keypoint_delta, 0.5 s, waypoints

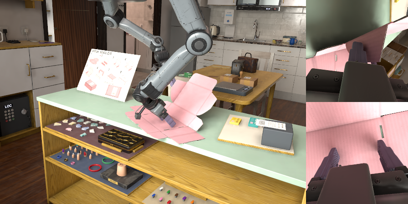R 89 488 1254, 60 73 32, 46 0 -89, 85. L 137 382 1484, 39 75 -53, 33 -65 -68, 0. Base. Camera 509, 1 30 95, 100 -4 0

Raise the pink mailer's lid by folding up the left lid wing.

R501511499492503504499504498 L409497453484495485480502491 B500500500
